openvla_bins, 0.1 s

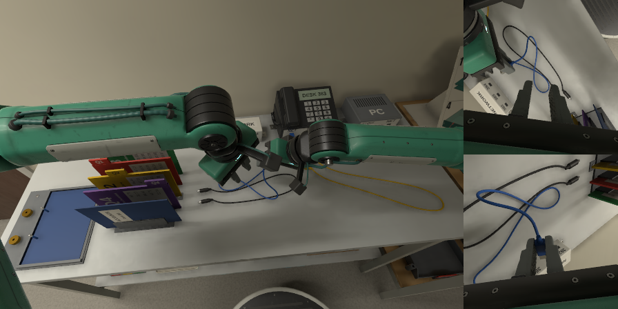R 90 25 636, -50 25 83, -86 -24 -45, 14. L 20 38 505, 24 42 87, -64 74 -18, 26. Base. Camera 643, -5 -59 -80

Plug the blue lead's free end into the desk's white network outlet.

119 123 146 130 148 113 0 124 133 120 117 112 120 60 128 128 128
